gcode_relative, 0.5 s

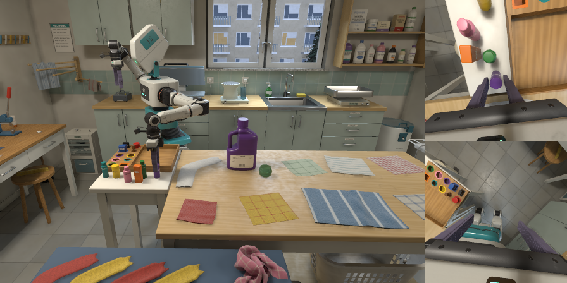R 293 -84 386, 0 0 -100, 0 -100 0, 128. L 281 601 61, 1 0 -100, -50 -87 0, 43. Base. Camera 620 1790 681, -46 -81 -37, -87 49 0

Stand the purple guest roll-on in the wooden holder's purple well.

T2 G91 G1 X0.5 Y-0.4 Z-3.7 A0.0 B0.0 C0.0 S38.6
